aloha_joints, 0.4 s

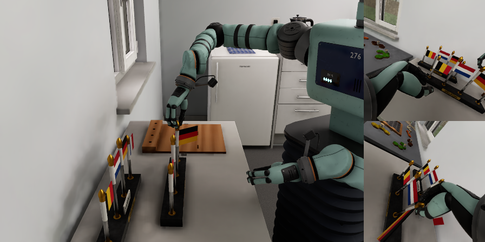R joints 64 78 -65 117 79 -57 53, 492 -238 202, 0 0 -100, 91 42 0, 12, tips 13 27 105, 20 52 105, 5 51 105. L joints 15 40 -50 129 0 -51 137, 389 29 145, 26 -87 -42, -96 -29 0, 13, tips 13 -27 104, 18 -52 105, 4 -52 105. Torso joints 273. Base. Camera 841 601 589, -37 -85 -38, -92 40 -1
[0.267, 0.700, -0.873, 2.255, -0.008, -0.885, 2.390, 0.16, 0.013, -0.027, 0.104, 0.018, -0.052, 0.105, 0.004, -0.052, 0.105, 1.117, 1.369, -1.131, 2.036, 1.384, -0.994, 0.923, 0.15, 0.013, 0.027, 0.105, 0.020, 0.052, 0.105, 0.005, 0.051, 0.105, 0.273, 0.000, 0.000, 0.000]

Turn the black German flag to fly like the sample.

[0.267, 0.700, -0.873, 2.255, -0.008, -0.885, 2.390, 0.16, 0.013, -0.026, 0.105, 0.018, -0.052, 0.105, 0.004, -0.052, 0.105, 1.121, 1.365, -1.131, 2.008, 1.441, -0.961, 0.788, 0.00, 0.014, 0.035, 0.102, 0.019, 0.048, 0.104, 0.005, 0.047, 0.103, 0.273, 0.000, 0.000, 0.000]
